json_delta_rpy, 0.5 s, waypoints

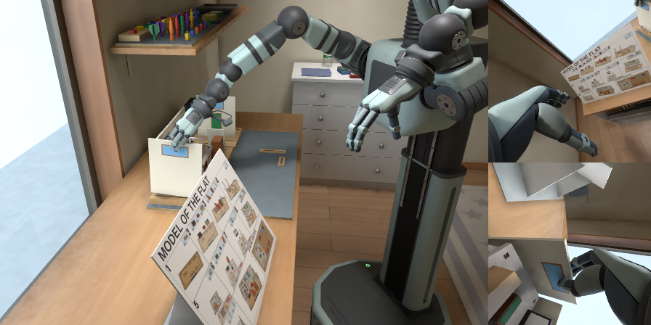R 711 -157 970, 56 -30 -77, 53 84 6, 2, tips 13 31 104, 21 45 105, 6 47 105, -8 36 47. L 434 358 1160, 0 0 -100, -100 0 0, 81, tips 13 10 103, 18 -89 104, 3 -89 105, -11 -90 102. Base. Camera 882 907 1458, -30 -84 -46, -94 34 -1

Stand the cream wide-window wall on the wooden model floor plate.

{"right": {"position": {"x": -3.2, "y": 1.2, "z": 2.6}, "rotation": {"roll": -0.4, "pitch": -1.0, "yaw": -0.5}, "grip": 0.00, "thumb": {"thumb_x": 2.1, "thumb_y": 11.8, "thumb_z": -4.0}, "index": {"index_x": -2.4, "index_y": -5.5, "index_z": -1.7}, "middle": {"middle_x": -0.8, "middle_y": -4.5, "middle_z": -2.5}, "ring": {"ring_x": 0.0, "ring_y": 0.1, "ring_z": 0.0}}, "left": {"position": {"x": -0.3, "y": 0.0, "z": 0.1}, "rotation": {"roll": 0.1, "pitch": -0.1, "yaw": 0.0}}}
